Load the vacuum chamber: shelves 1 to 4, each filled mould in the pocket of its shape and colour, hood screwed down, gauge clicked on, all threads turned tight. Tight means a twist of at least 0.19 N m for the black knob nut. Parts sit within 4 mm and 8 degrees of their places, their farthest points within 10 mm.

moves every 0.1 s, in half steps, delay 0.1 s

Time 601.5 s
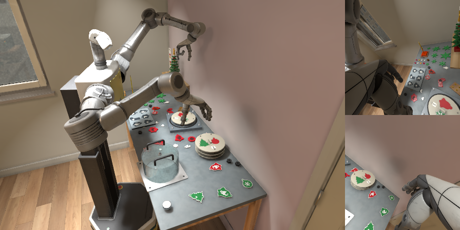C532 R522632451500600500592500540104t509490633i525612635m506613635r489613631e431596384 L519617629500600500593500464042t512490634i517409636m507453580r489457571e463552647

B493518511
B489529517
B485538523
B481546528
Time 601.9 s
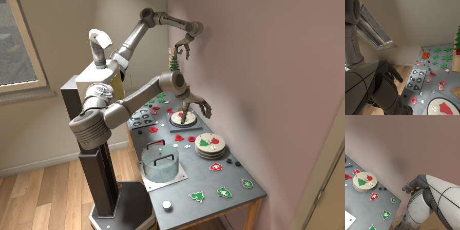C532 R523632459500600501591500542104t509490633i525612635m506613635r489613631e433596392 L515616637500600501594500466042t512490634i517409636m507453580r489457571e457552656

B478553533
B476559536
B474563538
B473565540
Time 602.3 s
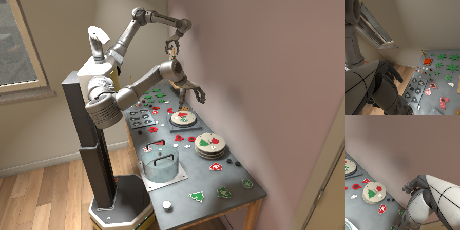C532 R520632495500600500586500550104t509490633i525612635m506613635r489613631e438596418 L496617671500600500597500475042t512490634i517409636m507453580r489457571e438552683

B472566541
B472566541
B473566540
B475562538
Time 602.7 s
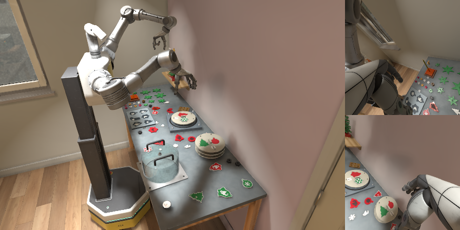C532 R513632537500600500580500560104t509490633i525612635m506613635r489613631e439596451 L469617709500600500599500486042t512490634i517409636m507453580r489457571e410552714

B477557535
B479550531
B482543527
B486535522
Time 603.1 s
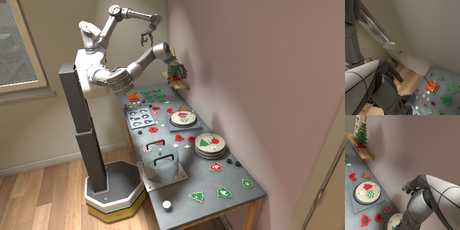C532 R502631574500600500574500568104t509490633i525612635m506613635r489613631e439596480 L441617741500600499600500496042t512490634i517409636m507453580r489457571e382552739

B490526516
B494515509
hold
hold
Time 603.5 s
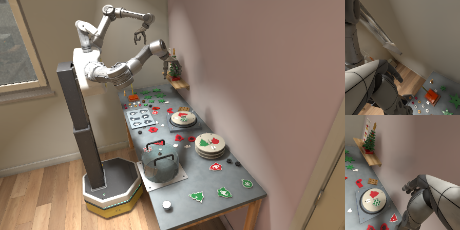C532 R496631591500600500570500571104t509490633i525612635m506613635r489613631e437596494 L426617755501600499600499501042t512490634i517409636m507453580r489457571e368552750

hold
hold
hold
hold
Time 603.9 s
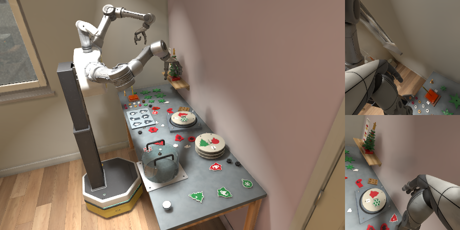C532 R497632589500600500570500571104t509490633i525612635m506613635r489613631e437596494 L428616753500600500600500501042t512490634i517409636m507453580r489457571e368552750

hold
hold
hold
hold
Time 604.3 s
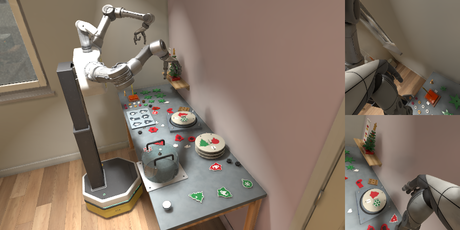C532 R496631590500600500570500571104t509490633i525612635m506613635r489613631e437596494 L426617754500600500600500501042t512490634i517409636m507453580r489457571e368552750

hold
R496502501 L496504501
R496514501e506520503 L496516501e506518499
R496530501e506538503 L496530501e506534499
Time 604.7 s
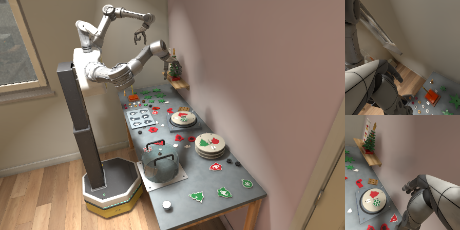C532 R496632590500600500570500571104t509490633i525612635m506613635r489613631e437596494 L427617754500600500600500501042t512490634i517409636m507453580r489457571e368552750

R498544500e506548503 L496544499e506546499
R498554500e504550503 L498554500e508550501
R498552500e504550503 L498554500e508550501
R496546499e506550503 L496546499e506548499
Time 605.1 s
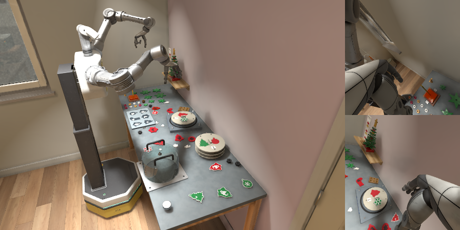C532 R496641590500600500570500571104t509490633i525612635m506613635r489613631e437604494 L427626754500600500600500501042t512490634i517409636m507453580r489457571e368560750

R496542499e506550503 L496542499e506546499
R496542499e506548503 L496542499e506546499
R498542500e506546503 L496542499e506546499
R498540500e506548503 L498542502e506546499
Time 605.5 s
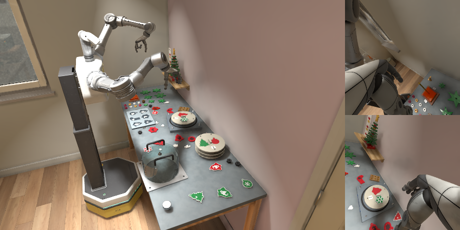C532 R496652590500600500570500571104t509490633i525612635m506613635r489613631e437615494 L427636754500600500600500501042t512490634i517409636m507453580r489457571e368572750

R498540500e506548503 L498540502e506544499
R498540500e506546503 L498540500e506544499
R498532500e505544505 L496534499e505540497
R496518499e505534505 L496520499e505532495
